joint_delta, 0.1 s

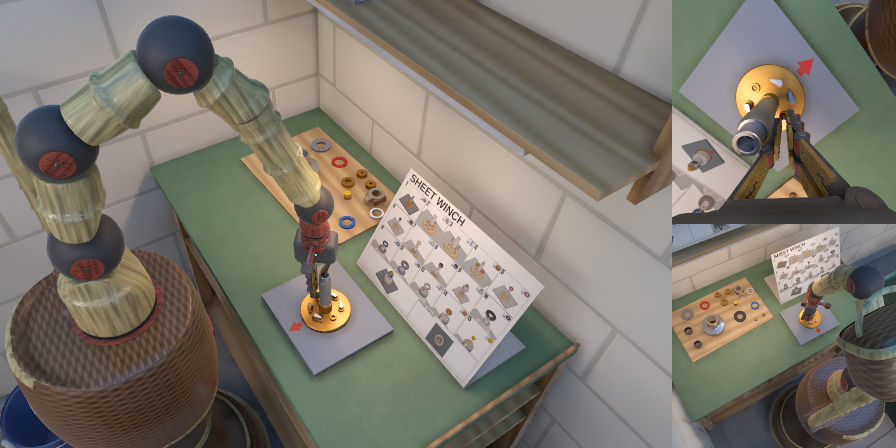R joints 9 7 43 106 0 23 -62, 460 -66 68, 0 0 -100, -80 60 0, 6. Torso joints 229. Base. Camera 128 -777 1104, 33 61 -72, 88 -47 0

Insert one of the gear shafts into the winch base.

R500504503497500495500494 B500500500
